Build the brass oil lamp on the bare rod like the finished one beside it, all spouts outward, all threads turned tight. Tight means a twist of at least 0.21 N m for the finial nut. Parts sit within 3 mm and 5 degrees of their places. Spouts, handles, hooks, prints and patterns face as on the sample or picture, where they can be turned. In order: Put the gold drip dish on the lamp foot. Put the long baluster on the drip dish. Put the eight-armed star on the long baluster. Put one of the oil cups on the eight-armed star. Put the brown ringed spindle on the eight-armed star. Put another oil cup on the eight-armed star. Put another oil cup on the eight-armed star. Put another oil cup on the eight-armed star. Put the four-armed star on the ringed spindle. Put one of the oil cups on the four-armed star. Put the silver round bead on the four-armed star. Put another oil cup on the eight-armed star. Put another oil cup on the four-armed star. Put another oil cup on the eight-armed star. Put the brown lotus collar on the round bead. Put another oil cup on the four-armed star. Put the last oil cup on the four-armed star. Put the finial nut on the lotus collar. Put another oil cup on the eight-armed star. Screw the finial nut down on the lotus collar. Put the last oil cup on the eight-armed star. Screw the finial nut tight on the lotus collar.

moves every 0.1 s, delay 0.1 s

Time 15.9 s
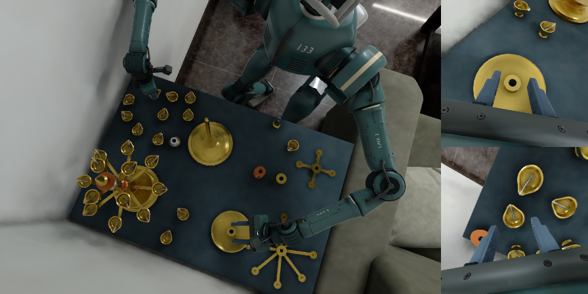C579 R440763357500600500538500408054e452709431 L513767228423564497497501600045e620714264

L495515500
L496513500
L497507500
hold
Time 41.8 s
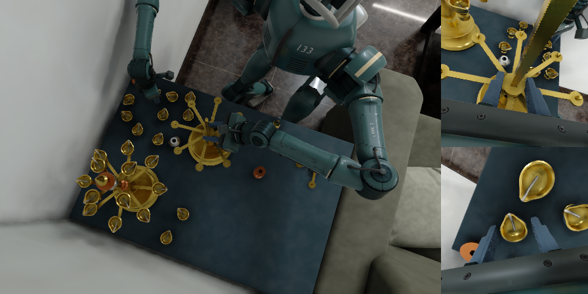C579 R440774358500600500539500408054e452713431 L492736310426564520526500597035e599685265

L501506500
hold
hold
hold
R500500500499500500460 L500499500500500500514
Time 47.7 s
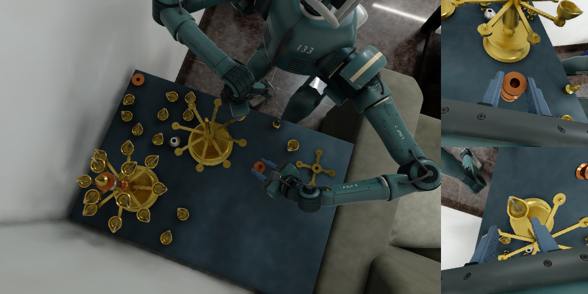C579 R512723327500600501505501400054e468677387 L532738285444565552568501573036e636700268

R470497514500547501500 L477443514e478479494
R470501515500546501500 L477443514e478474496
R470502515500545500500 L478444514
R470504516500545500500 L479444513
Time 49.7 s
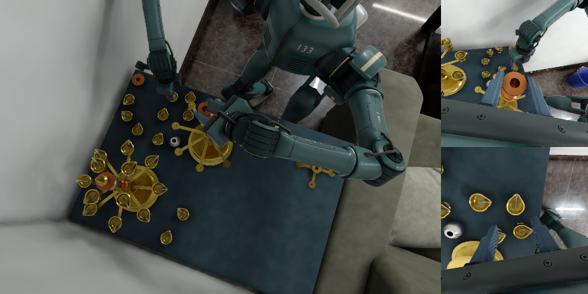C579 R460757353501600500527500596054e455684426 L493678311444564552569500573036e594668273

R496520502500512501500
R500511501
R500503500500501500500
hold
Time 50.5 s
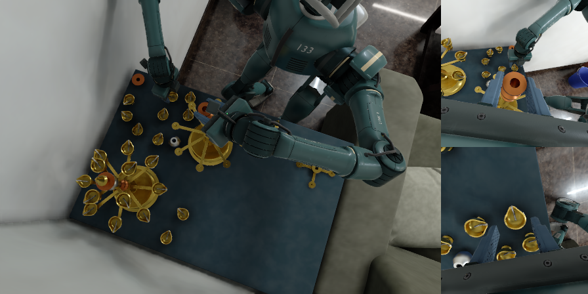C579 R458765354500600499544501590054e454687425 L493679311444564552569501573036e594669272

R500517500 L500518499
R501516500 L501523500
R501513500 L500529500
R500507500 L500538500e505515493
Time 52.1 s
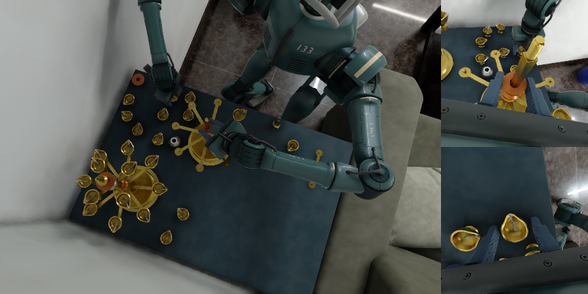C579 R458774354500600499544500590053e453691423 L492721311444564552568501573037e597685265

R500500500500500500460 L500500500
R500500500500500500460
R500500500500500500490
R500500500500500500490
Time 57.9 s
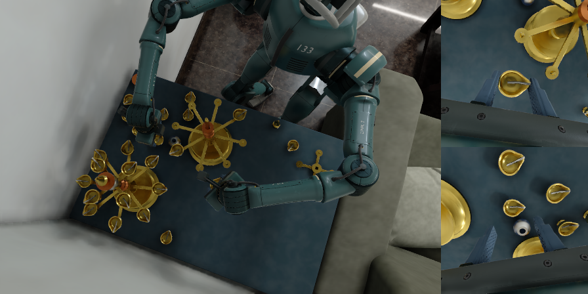C579 R447756312501600499532501595063e465691385 L501733270478594526578500562047e587684268

R497521502500507500500 L528475546500547499500
R499510501 L530485549501546499500
R500503500 L532494548501545499500
L530506542501541500500e501500500
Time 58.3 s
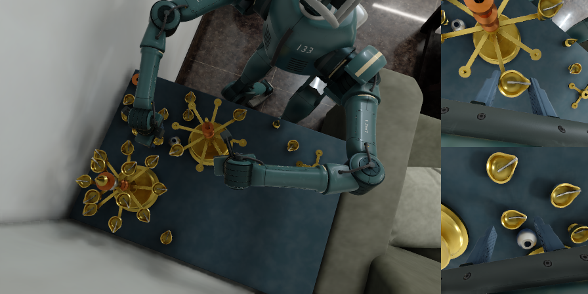C579 R446763313501600499541501591063e464696385 L514724290500594533600501498047e589681268

L525516534501534500500
L515519521501521499500
L507518510500509499500
L502511503
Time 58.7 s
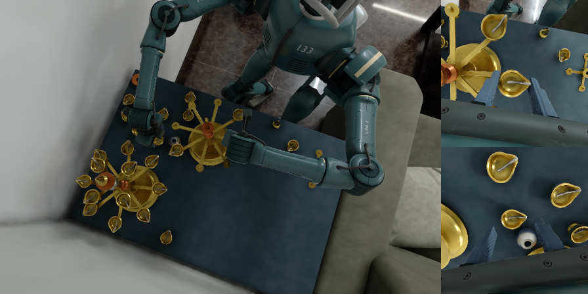C579 R446763313501600499541501591063e464696385 L523731302514594531591500458047e589682268

hold
hold
R500508500 L500504501501501500500
R500515500 L501508501
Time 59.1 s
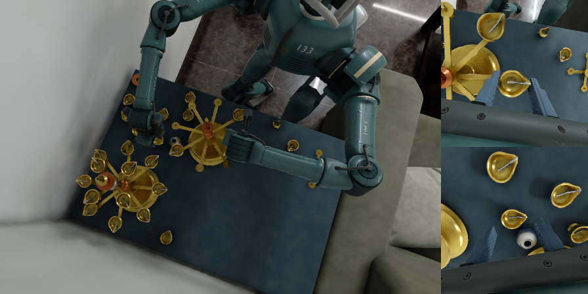C579 R446764313501600498541501591063e464696385 L524733302514594530590500457047e589683267

R500519500 L500510501
R499517500 L500508501
R500516500 L500505500
R500512500
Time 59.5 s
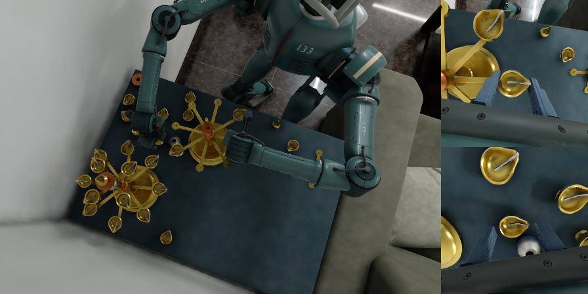C579 R446772313501600499541501591063e464700384 L524737303515594531590500456047e589686267

R500507500
L500500500
hold
hold
R500500500500500500460 L500500500500500500515
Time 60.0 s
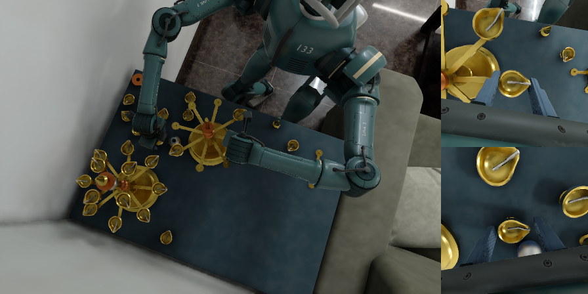C579 R445774313501600499541501591063e464702383 L524737303515594531590500456047e589686267

R500500500500500500460
R500500500500500500460
R501500500500500500460
R501500500500500500490
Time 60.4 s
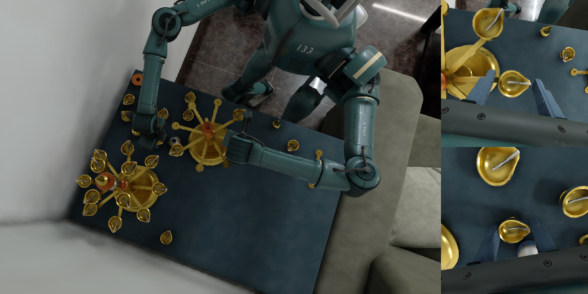C579 R445774313501600499541501591049e464701383 L524737303515594531590500456062e589686267

R500500500500500500490
R499495500500500500490 L500495499
R500485500e501487500 L499486498
R503472503e498481505 L502478495501499500500
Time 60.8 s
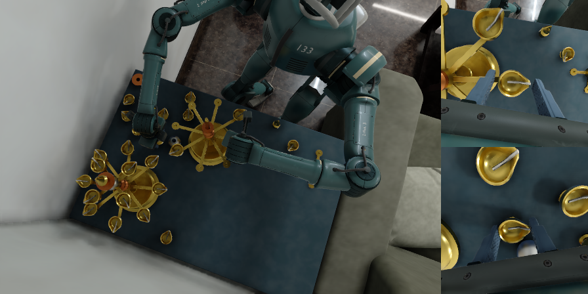C579 R446773313501600499541501591048e464701383 L524736302515594531590500456062e589685267

R507462508501499500500e497475512 L510474491503496499500
R512456517501498500500e493471523 L522479487505491498500
R520456526500497500500e491467533 L536489484506487498500
R526459533500497500500 L546500483508485498500
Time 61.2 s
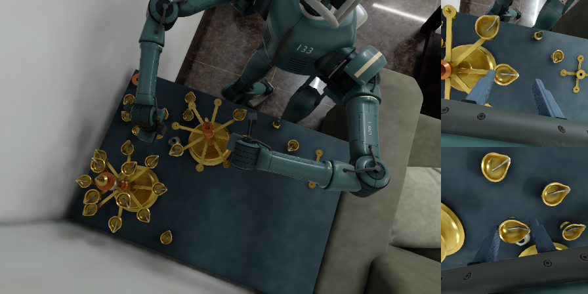C579 R450756318500600499539501592048e461687393 L530726298513592537594501465062e600684265

R529462536500497500500 L550509483509483497500
R530463536501497499500 L550515484510482497487e564520503
R531463533501497499500 L549519484510483499500
R537465526501497499500 L548521486510483500500
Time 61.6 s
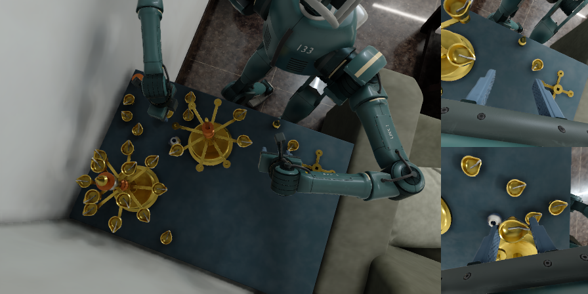C579 R461741332500600499535501594048e460677406 L549729291506586550599501488061e621690265

R545469518500497499500 L548525487510483499500
R552475509500497500500 L547528489509483500500
R556482502501497500500 L545529490509483501500
R554493498501498499500 L544530491509483502500
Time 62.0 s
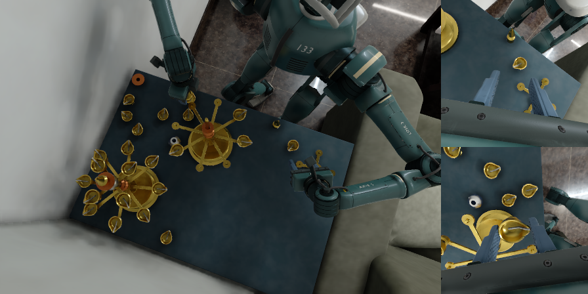C579 R480728340500600498530502595048e462669413 L570740285490578562599501514049e647702274

R549505497500498499500 L544532491509482502500
R536513497500498499500 L538533494508484503500
R520516498 L530535498507486503500e523510528
R507514499e501501495 L518532501505491502500e513507518
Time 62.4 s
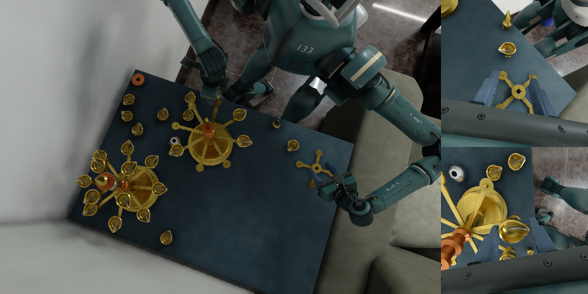C579 R502730339500600500527500596048e467665404 L590756281468567567591501541049e667711292

L507524502502495501500
L502514502
L501506501
L500501501
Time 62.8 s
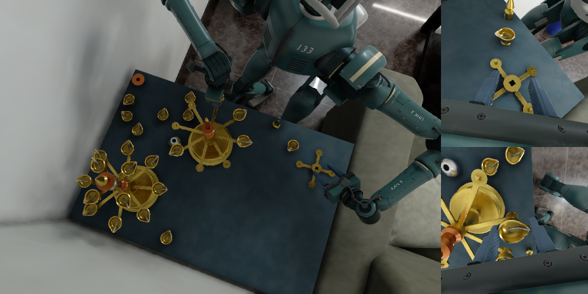C579 R502732339501600500527500596048e467665403 L593764282462564567588501548049e669711294

hold
hold
hold
R500505499499499500500 L498507502
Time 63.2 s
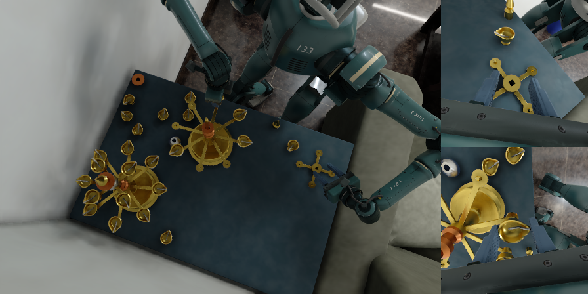C579 R502732339501600500527500596048e467665403 L593765282463564567588501548049e669711294

R500509499 L497515504
R500511500 L497518505
R500509500 L497517505
R500505500 L497516505
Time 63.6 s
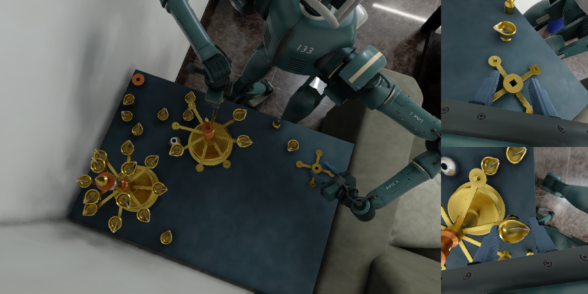C579 R502736338501600499527501596048e466666403 L592771284463564567588501548049e668711293

R500502500 L498513504500500499500
L499507502
hold
hold
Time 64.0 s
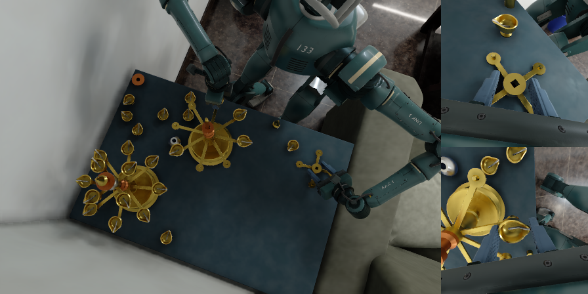C579 R502737338501600499526501596048e466667402 L591775285463564567588500548049e666710291

hold
R500500500500500500515 L501500500500500500460
L500500500500500500460
L500500500500500500460
L500500500500500500461
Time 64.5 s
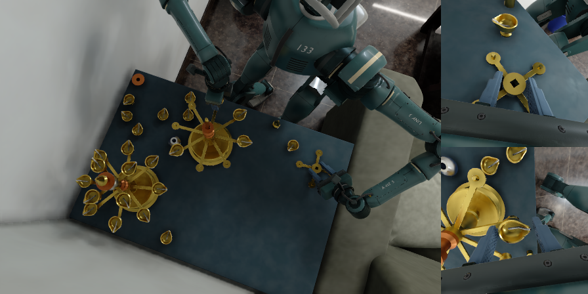C579 R502737338501600499526501596062e466667402 L591775285463565567588500548036e666710291

hold
hold
R500494500 L500494500
R500484500 L500485500
R493475500500494500500 L495473501
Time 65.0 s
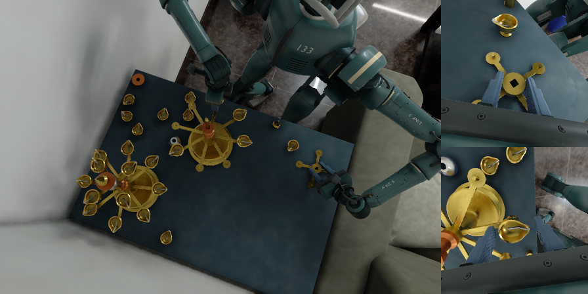C579 R502736338501600499526501596063e466667403 L591774285463565567588500548036e667710291

R482471499500484500500 L487461503e503503504
R467475498501471500500 L478454505e498504498
R452485498501460501500 L469453507
R443496498501454501500 L464455509
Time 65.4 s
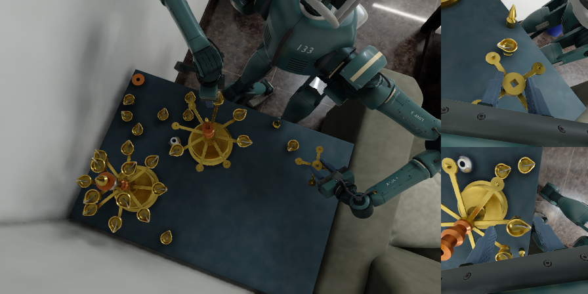C579 R494724338501600499502501600063e465666407 L586759286463565567588501548036e667711292

R439504498501451500500 L460455510
R441510498500451500491 L460457510
R441516498500451501500 L459458510500499501500
R442521498500451501500 L459458510
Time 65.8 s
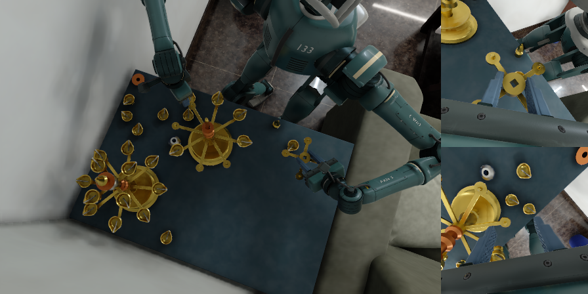C579 R469725337501600500437501577059e459676411 L570740291464565567588500547036e659708283

R445526498500451500500 L459458510
R446530497500450500500 L459458510
R447532497499450501500e497519492 L460457509501499501500
R449533497499451501500 L461456509e463475485
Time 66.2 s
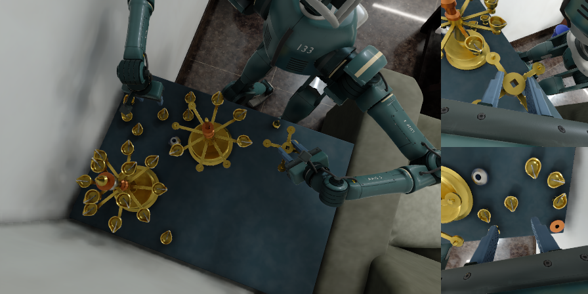C579 R444736337501600500401501515054e456687410 L552721296463565567588500548036e645700273

R452534497499452500500 L463457509
R457537497500455500500 L462458510500499500500
R464539497499459501500 L460460510
R474536497499468501500 L457462511
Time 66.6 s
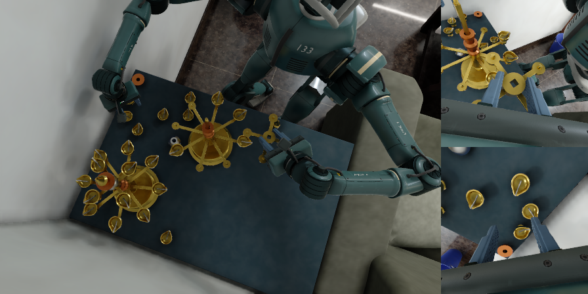C579 R421753336501600499419501441054e456699401 L533700301463565567587500549036e623686267

R486529498499482500500 L453466512e453473501
R495519498499493500500 L449471512e450474505
R499508499500498501500 L447478513e449479508
L449489513e452486510
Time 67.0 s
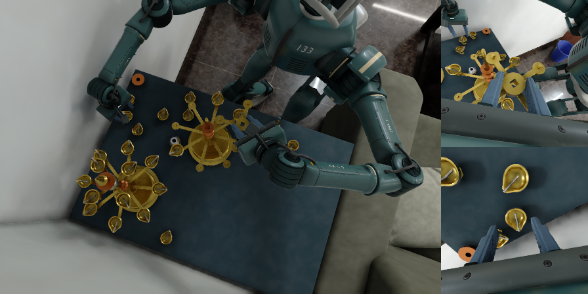C579 R416763336501600498435500424054e457704398 L515688306463564567587500549036e607677268

L455501512
L466510508
L481515504
L493514501
